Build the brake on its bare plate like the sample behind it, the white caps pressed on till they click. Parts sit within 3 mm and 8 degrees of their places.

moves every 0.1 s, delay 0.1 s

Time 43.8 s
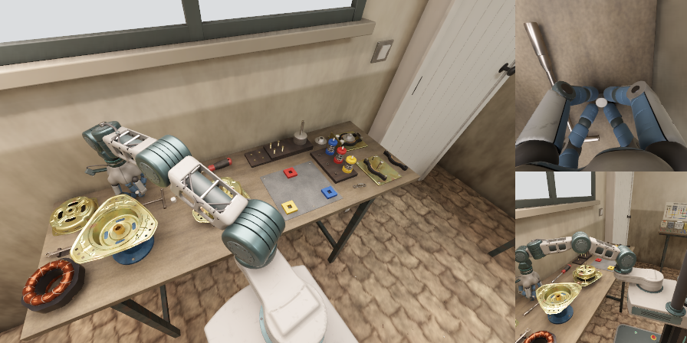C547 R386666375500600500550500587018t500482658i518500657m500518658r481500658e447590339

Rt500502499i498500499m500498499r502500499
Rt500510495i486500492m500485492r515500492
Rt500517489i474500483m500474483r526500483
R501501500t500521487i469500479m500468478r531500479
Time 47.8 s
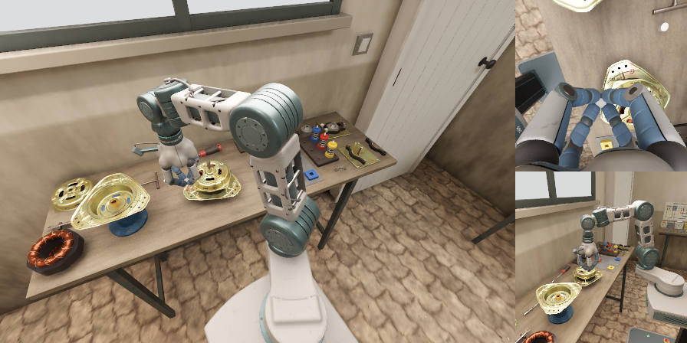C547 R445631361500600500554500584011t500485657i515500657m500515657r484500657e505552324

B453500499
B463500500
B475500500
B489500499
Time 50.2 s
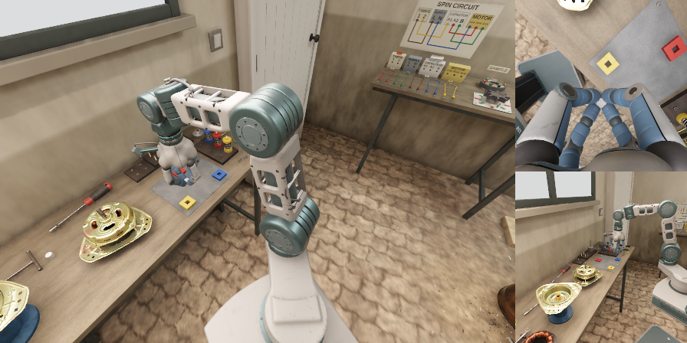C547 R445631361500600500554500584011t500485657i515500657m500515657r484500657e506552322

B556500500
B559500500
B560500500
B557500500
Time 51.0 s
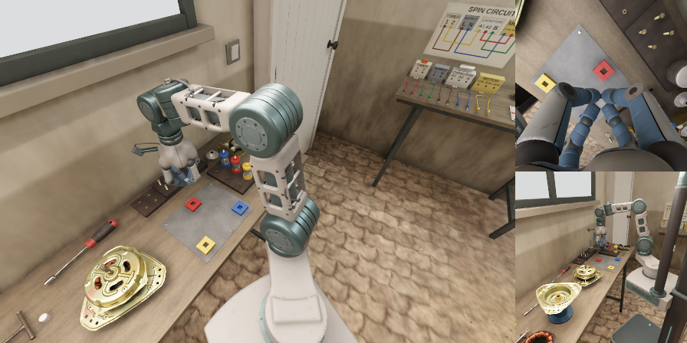C547 R445631361500600500554500584011t500485656i515500657m500515657r484500657e506552322

hold
hold
hold
hold
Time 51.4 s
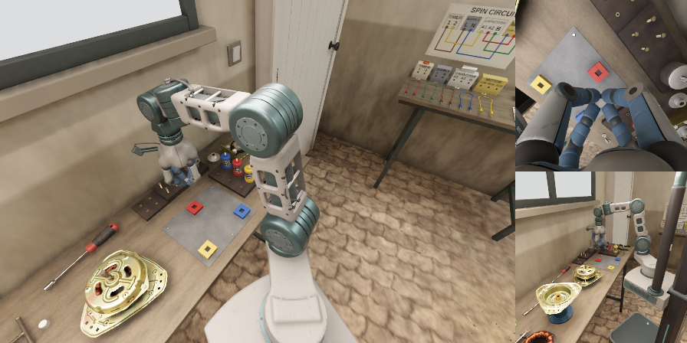C547 R445631361500600500554500584011t500485656i515500657m500515657r484500657e505552324

hold
hold
R508501507
R516502515500501500500
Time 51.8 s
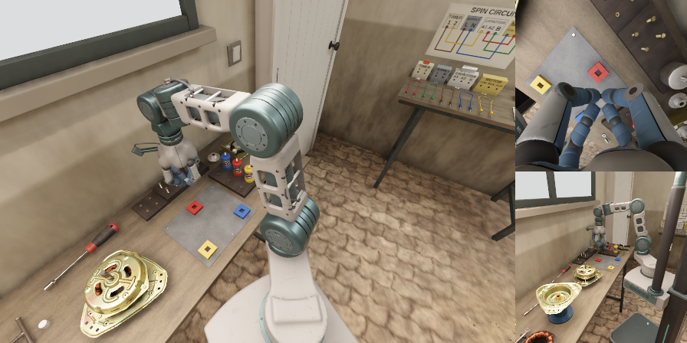C547 R445631361500600500553500585011t500485656i515500657m500515657r484500657e505552324

R526502523500504500500
R533502529500508500500
R539501533500511500500
R543501536500512500500
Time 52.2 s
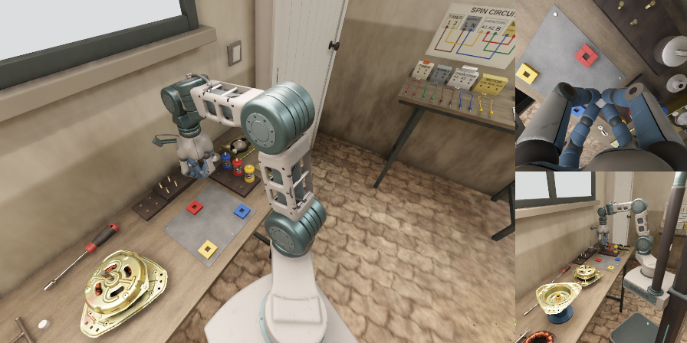C547 R457632372500600500560500580011t500485656i515500657m500515657r484500657e510552326

R544501537501514500500
R543501537501515500500
R542502537500516500500
R543504537500517500500
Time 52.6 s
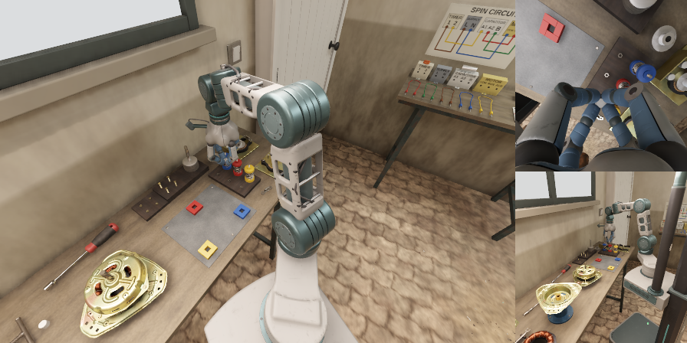C547 R475632388500600500576500565011t500485656i515500657m500515657r484500657e516552329

R542509537501516499500
R540514536501515499500e511509522
R537522535501515500500
R535528533501514500500
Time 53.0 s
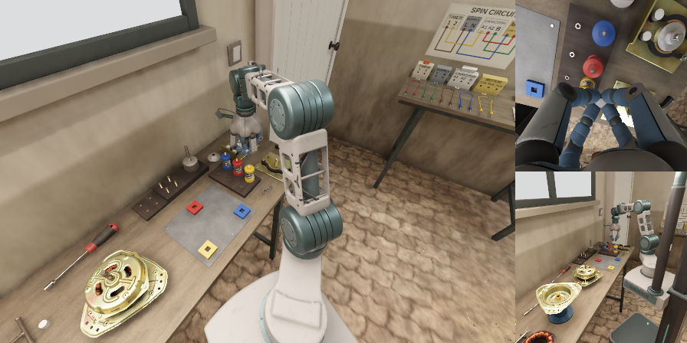C547 R493637404500600500589500546011t500485656i515500657m500515657r484500657e521555338

R529530528501511500500
R523528522501508500500
R517523516501505500500
R511517510
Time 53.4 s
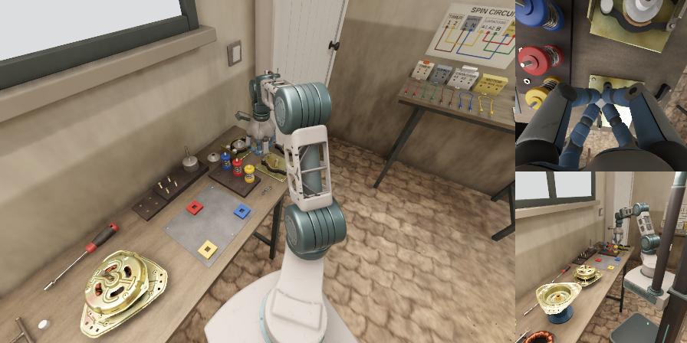C547 R505649415500600500595500531011t500485656i515500657m500515657r484500657e524560348

R504510504
R501503501500500500500
hold
hold
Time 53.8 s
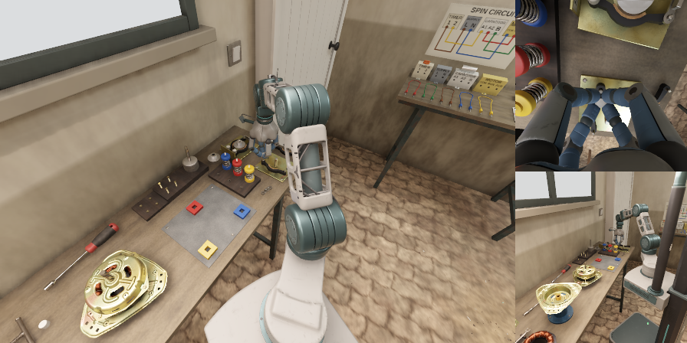C547 R507653417500600501595500531011t500485656i515500657m500515657r484500657e524563351

Rt500518490i470501479r530501479
hold
R500502500
R500506499
R500509499
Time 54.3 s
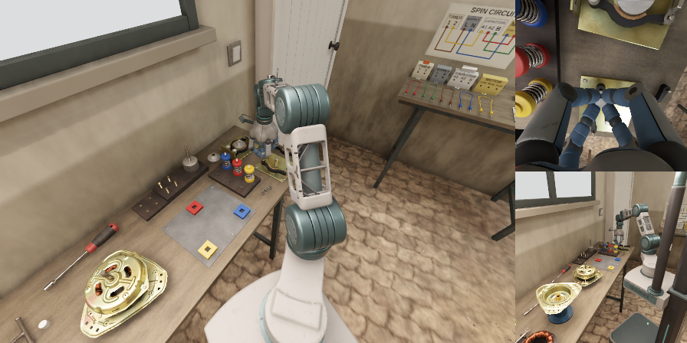C547 R507653417500600501595500531011t500485656i515500657m500515657r484500657e524563351

R500510500
R500508500
R500506500
R500505500
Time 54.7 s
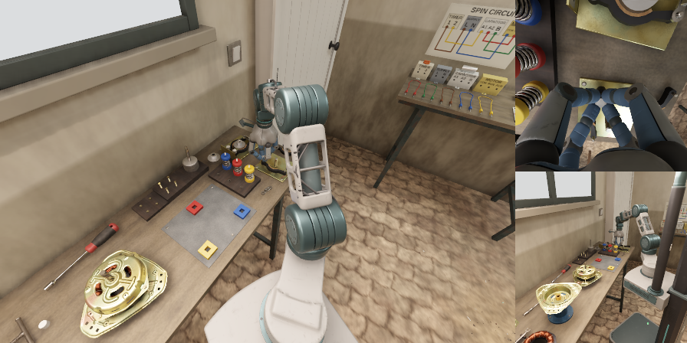C547 R507657417500600500595500531011t500485656i515500657m500515657r484500657e524563352

R500505500
R500505500
R500505500
R500505500
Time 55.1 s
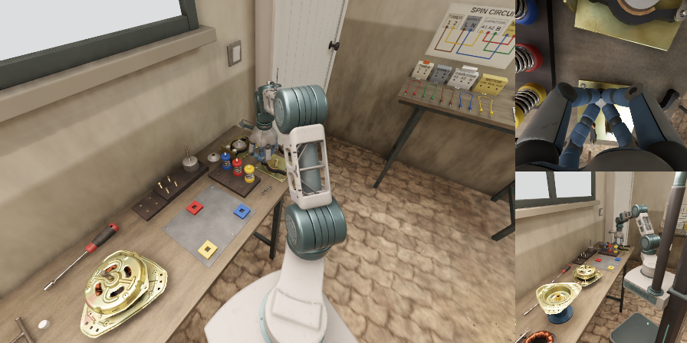C547 R507659417500600501595500531011t500485656i515500657m500515657r484500657e524564353

hold
hold
R500499500t500513493i476501485m500476485r523501486
R500498500t500505498i492500496m500491496r508500496
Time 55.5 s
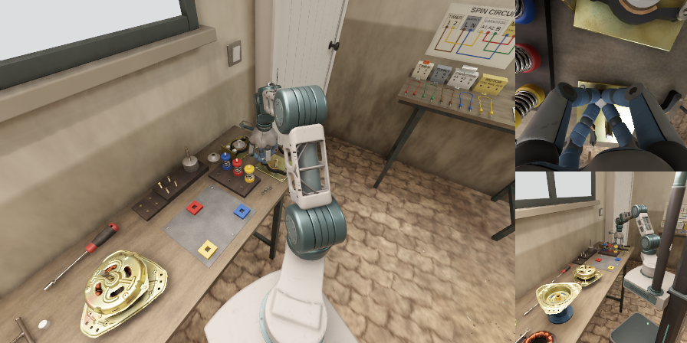C547 R507660417500600501595500531011t500485656i515500657m500515657r484500657e524564353

R500497500t500499500i501500500m500501500r499500500
R500496500t500497500i503500500m500503500r497500500
R500492499t500496500i504500500m500504500r496500500
R500489499m500502499
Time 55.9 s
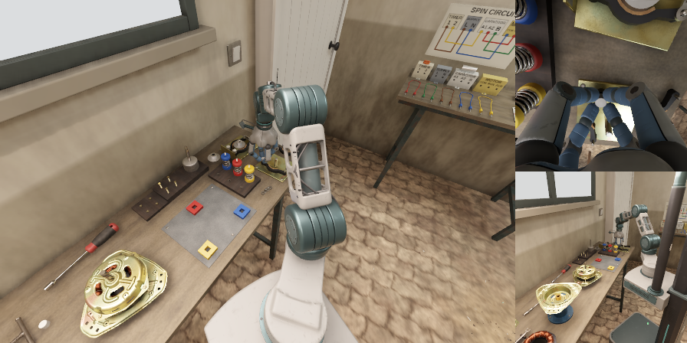C547 R507659417500600500595500531017t500482657i517500657m500518657r482500657e524564353

R500492499m500502500
R500497500t500499500i502500500m500502500
Rt500499500i502500500r499500500
Rt500499500
Rt500504500i496500500m500496500r504500500
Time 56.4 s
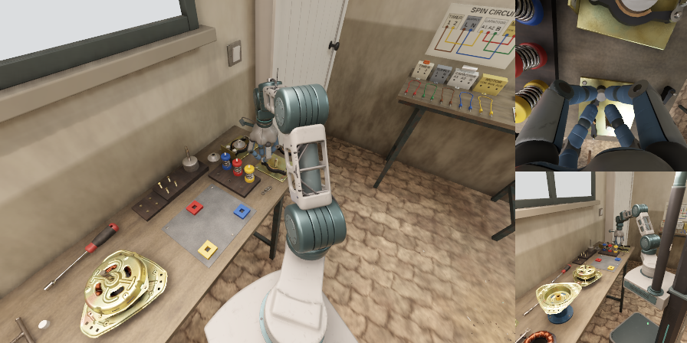C547 R507656416500600500595500531023t500479657i521500657m500521657r479500657e524563352

hold
R500501500t500504500m500496500
Rt500504500i496500500m500496500r504500500
Rt500504500i496500500m500496500r504500500
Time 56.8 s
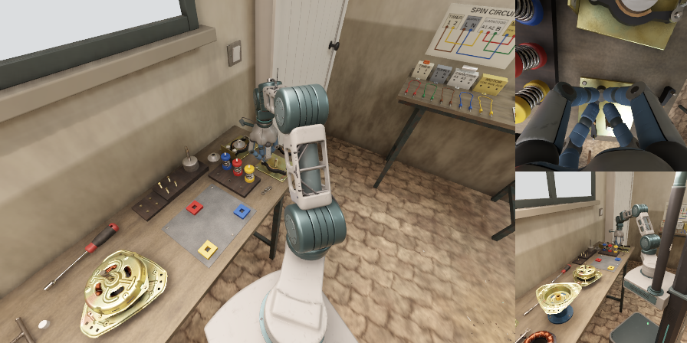C547 R507656417500600501595500531015t500483657i517500657m500517657r482500657e524563352

Rt500504500i496500500m500496500r504500500
Rt500504500i496500500m500496500r504500500
Rt500504500i496500500m500496500r504500500
Rt500505500i495500500m500495500r504500500
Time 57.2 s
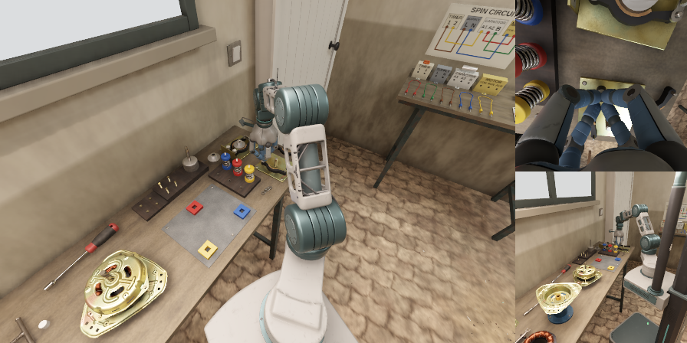C547 R507656416500600500595500531006t500488657i513500657m500513657r487500657e524563352

Rt500505500i495500500m500495500r505500500
Rt500505499i494500499m500494499r506500499
Rt500503498i496500498m500497498r503500498
R500501500t500507497i491500496m500492496r508500496
Rt500507497
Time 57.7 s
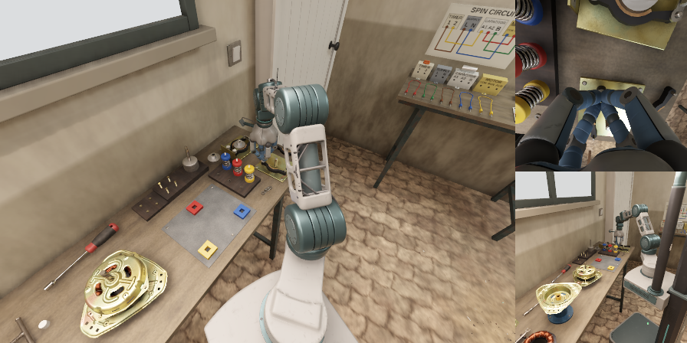C547 R507656417500600501595500531003t500490659i512500659m500511659r488500659e524563352

R500502500
R500503500
R500503500t500506497i492500496
Rt500510495i487500493m500487494r513500494
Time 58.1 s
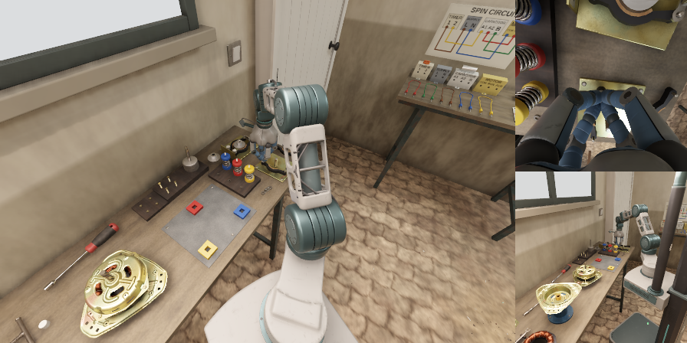C547 R507657417500600501595500531001t500490659i511500659m500511658r489500659e524563352

R500502500500500499500t500517490i475500484m500476485r524500485
Rt500524484i465500474m500466475r534500475
Rt500524484
Ri466500475
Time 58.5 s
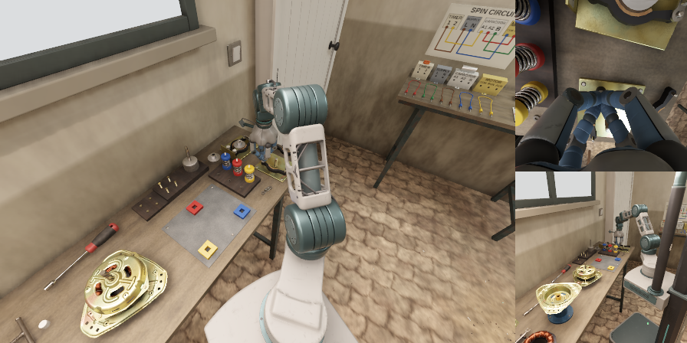C547 R507657417501600501595499531000t500492658i510500658m500509658r490500658e523563352

R500505500
R500508500
R500512500
R500516499
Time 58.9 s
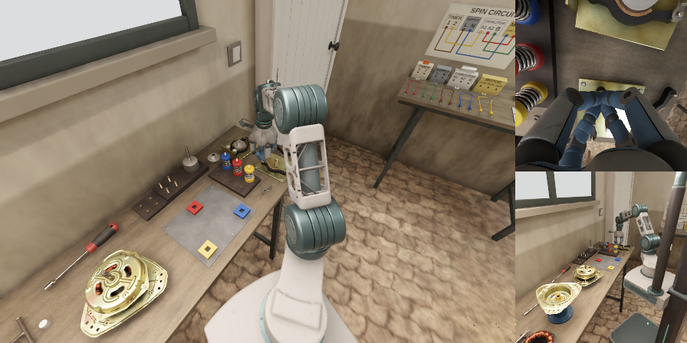C547 R507658417500600501595499531000t500492658i510500658m500509658r490500658e523564353

R500518500
R500520500
R500521500
hold
hold
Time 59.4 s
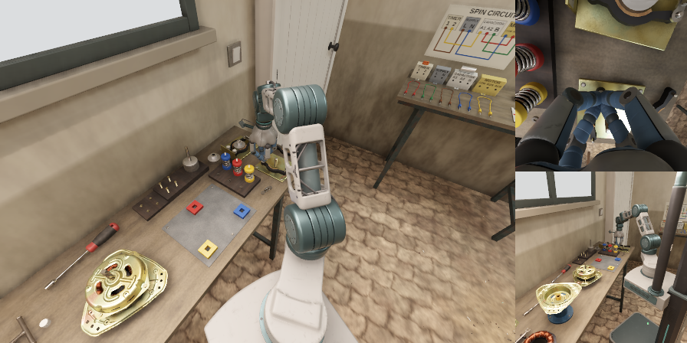C547 R506658418500600502595499531000t500492658i510500658m500509658r490500658e523564354

R500509500t500519488i471500479m500472480r528500480
R500499500t500502495i490500490m500491491r509500491
R500493499t500482501i514500499m500514499r487500499
R502487501t500482500i519500499m500522500r480500500
R508481509500502501500t500487501i519500502r481500502
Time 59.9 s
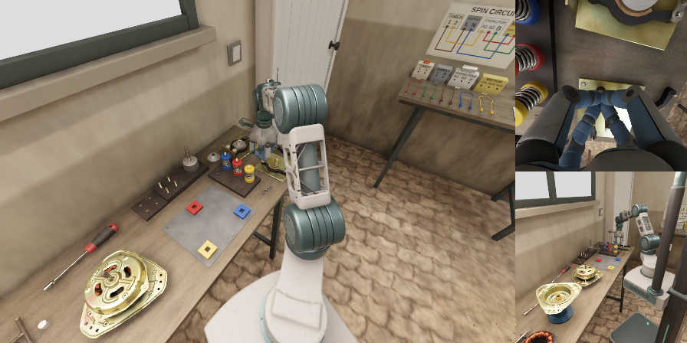C547 R507656416501600501595499531005t500487656i512500656m500511656r488500656e523563352

R516478518499504501500t500490500i512500501
R530482527499506501500
R541490533498508501500r498500500
R545502532498509501500i501500500e521526527
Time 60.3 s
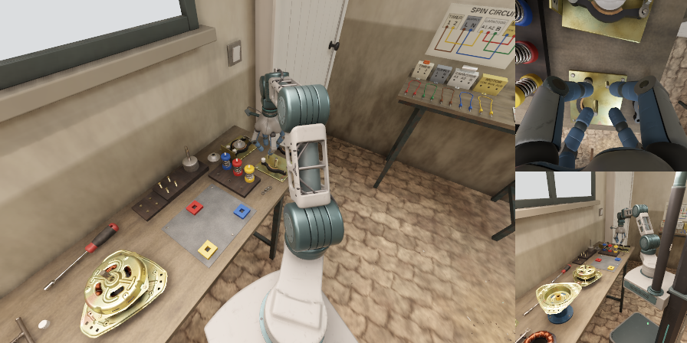C547 R512649422500600500596500527040t500471657i530500657m500530657r470500658e526565355

R542511526499508501500e521526524
R531514518499505500500e515523517
R519512512500502500500e509516512
R509507507
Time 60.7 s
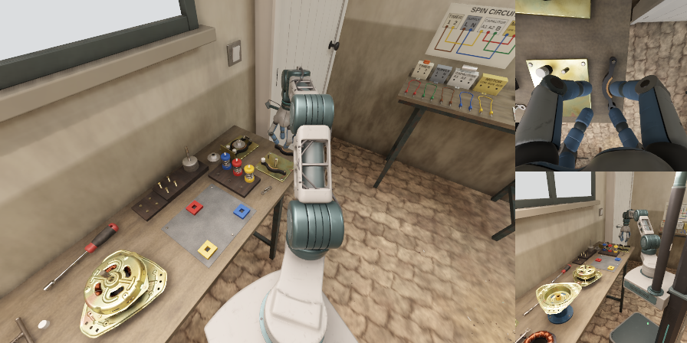C547 R529650434498600497599502515044t500468657i531500657m500531657r469500658e534576365

hold
hold
R500501500500501500500
R500501500
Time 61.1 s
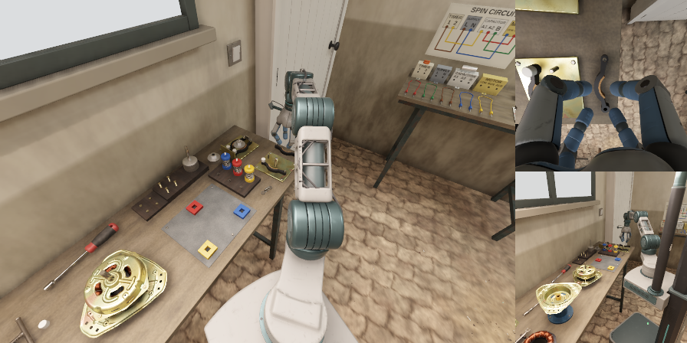C547 R533652437498600497599502515044t500468657i531500657m500531657r469500658e535577367

hold
hold
hold
R500507499500499500500
R499515499500498500500
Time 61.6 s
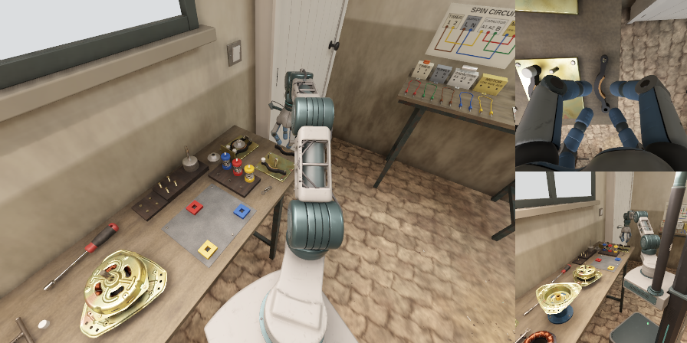C547 R533653437498600497599503514044t500468657i531500657m500531657r469500658e535578367

R499520498500497500500
R499521499500497500500
R499519499
R499516500
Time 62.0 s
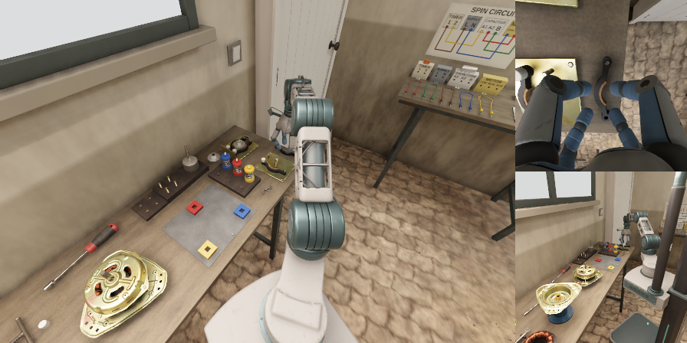C547 R533660436498600497598503517044t500468657i531500657m500531657r469500658e535579368

R500512500
R500508500
R500504500
hold
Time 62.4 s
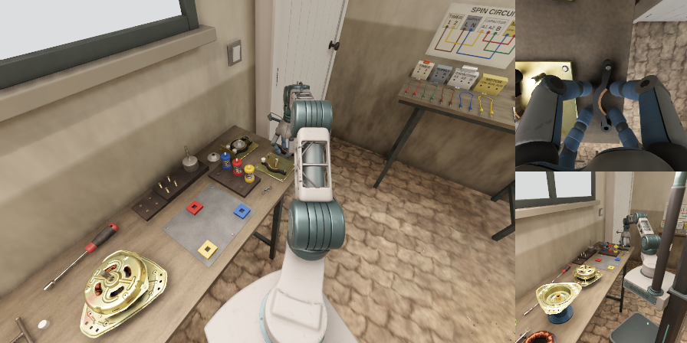C547 R533666436498600497598503518044t500468657i531500657m500531657r469500658e535580369

hold
R500503499m500501501
R500504499i501500501
hold
hold
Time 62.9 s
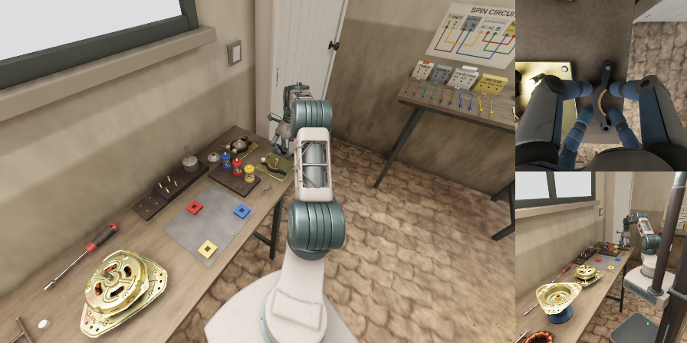C547 R533666436498600498598502518044t500468657i531500657m500531657r469500658e535580369

Rt500512500i489500500m500489500r512500500
hold
Rt500512500i488500500m500488500r513500500
Rt500501499i497500499m500498499r503500498
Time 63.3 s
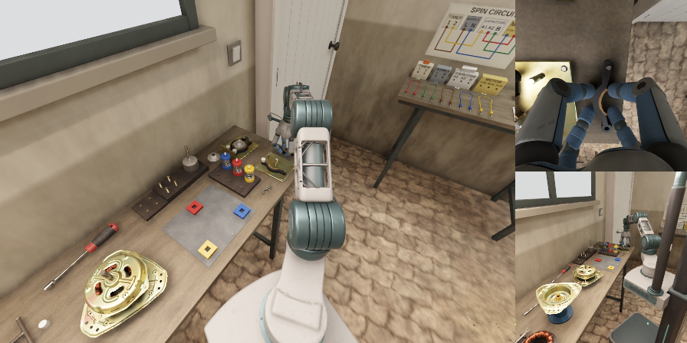C547 R533666436498600498598502518030t500477658i525500658m500525658r476500658e535580369

Rt500504497i493500496m500497497r508500495
Rt500507495i487500493m500493495r513500492
R499502498
R499497499t500509496m500492497r513500494
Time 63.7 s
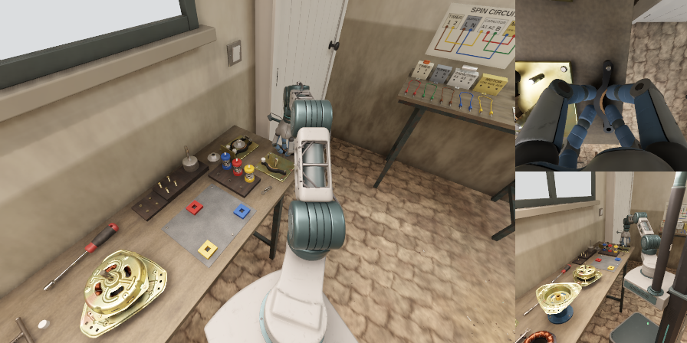C547 R533666436498600498598502518025t500478657i523500657m500521656r477500657e535580368

R500491500i494499498
R500485500t500507497i497499499m500496499r512499495
R500487500t500506498i499499500m499500500r510499496
R500493500i499499500m499500500r510499496
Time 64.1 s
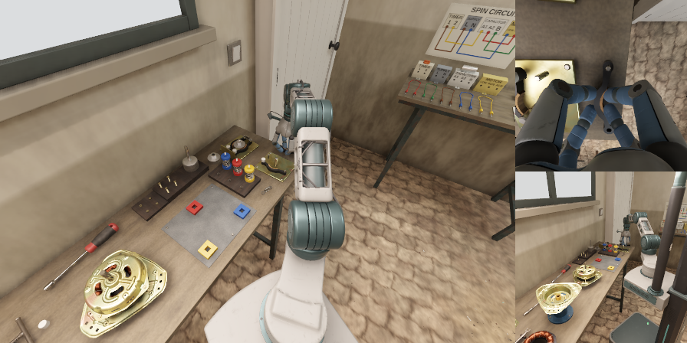C547 R533664436498600497598503518021t500478657i518500655m500518655r478500657e535579368

R500498500i498498500m499499500r510498496
Ri498498499m499499499r511498495
Rt500507497i498498499m499499499r511498495
R499496499500495500500i497498499m498498499r511498495
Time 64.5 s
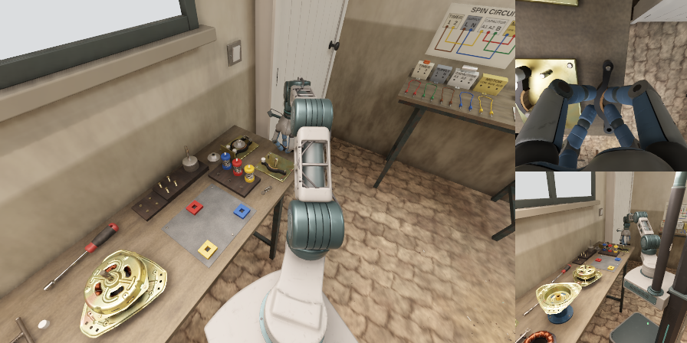C547 R533661436498600497598503518022t500478657i519500656m500519655r478500657e535579368

R498489497501486500500i497498499m498498500r512498495
R497485495501476500500t500508497i497498499m498498500r512498495
R496487493501468500500t500508496i496497498m498497499r513497494
R495490494501463500500t500509496i495497498m498496498r515497493
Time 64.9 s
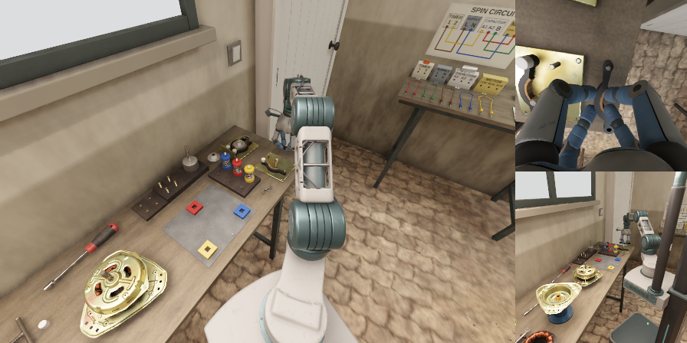C547 R532658435498600498595502531022t500478657i519500656m500519655r478500657e535576366

R496491494501461500500t500510496i495497498m498496498r515497493
R497491495501460500500t500509496i495497498m497496498r515497493e503496493
R497492496501460499500i495497498m497496498r515497493e504498493
R497491496501460499500i495497498m497497499r516497493
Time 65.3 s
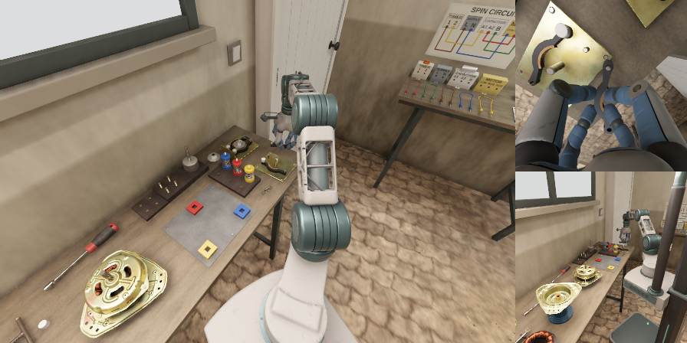C547 R530653432499600499558501581021t500479657i518500656m500519655r478500657e535573362

R497492495500461499500i496497498m497497499r515497493
R497493496500461499500i496496498m497497499r515497493
R497493496500460499500i496496498m497497498r515496493
R497493495500460499500i496496498m497497499r515496493
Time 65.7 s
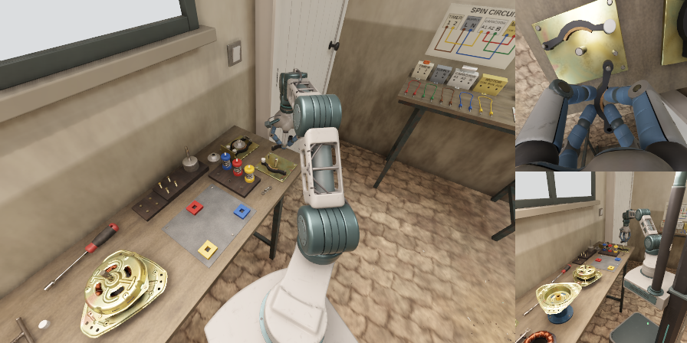C547 R529650431501600500511500599021t500479657i518500656m500519656r478500657e536572360

R497495493500461499500i496496499m497497499r515496493
R497498492500461499500i496496499m497497499r515496493
R497500492500460499500t499509496i497496499m496497499r515496493
R497501491500460498500t499509496i497496498m496498499r515496492
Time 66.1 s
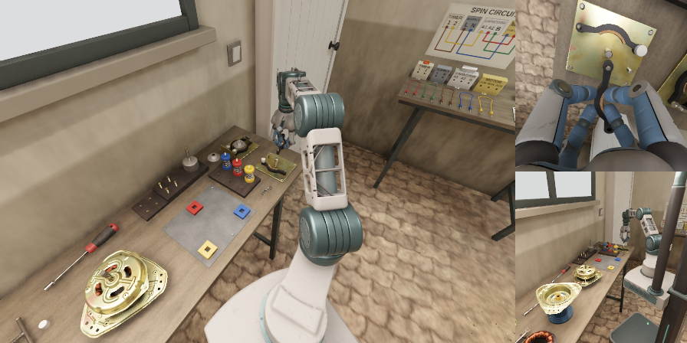C547 R528648428502600501447500585021t500479657i518500656m500519656r478500657e536570357

R496503491500461498500t499509496i497496498m496498499r515496492e502498491
R496503490500461498500t499509496i497496499m496498499r515496493
R498504490499460498500i497495499m496498499r514496493
R496505490499461498500i497495499m496498499r514496493
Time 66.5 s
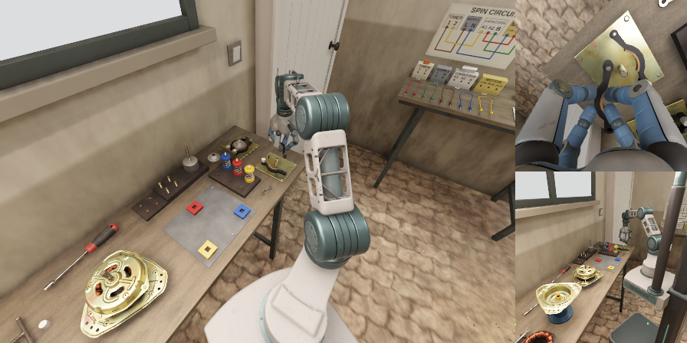C547 R526649424503600503409502541021t500479657i519500656m500519656r479500657e536568353

R496508490499463498500t499510495i497495498m496498499r515496493
R497506492500472498500t499510495i497495498m496498499r515496493
R498503496500487499500t499509496i497495499m496498499r515496493
R499500499500497500500t499509496i497495499m496498499r515496492
